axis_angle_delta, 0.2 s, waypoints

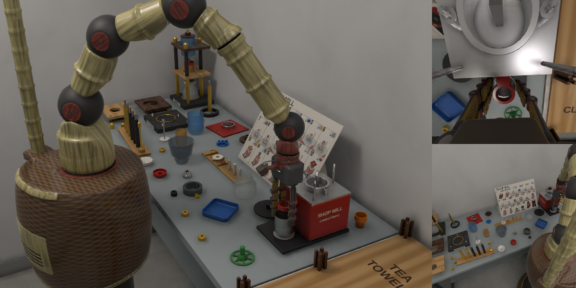R 351 -500 82, 0 0 -100, -35 -94 0, 53. Camera -686 -1222 907, 65 62 -43, 69 -73 -2

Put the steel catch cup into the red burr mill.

position: 0.1 0.0 -0.3; gripper: 4.6
